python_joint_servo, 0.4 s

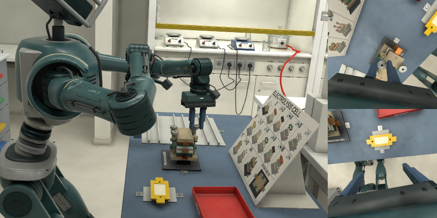R joints 94 61 -69 144 111 -103 86, 256 -202 216, -1 0 -100, 0 -100 0, 110. L joints 81 10 -73 78 -102 103 166, 492 0 148, 0 0 -100, -99 -17 0, 24. Torso joints 379. Base. Camera 128 -1343 619, 17 94 -29, 99 -16 5
right.servo_j([1.634, 1.060, -1.204, 2.509, 1.945, -1.793, 1.498])
right.gripper.move(0.110)
left.servo_j([1.418, 0.168, -1.282, 1.369, -1.772, 1.791, 2.898])
left.gripper.move(0.024)
torso.move(0.379)
base.move(0.000, 0.000, 0.000)

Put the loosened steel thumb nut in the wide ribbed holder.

right.servo_j([1.635, 1.061, -1.203, 2.509, 1.946, -1.794, 1.498])
left.servo_j([1.441, 0.442, -1.297, 1.581, -1.679, 1.787, 2.441])
left.gripper.move(0.000)
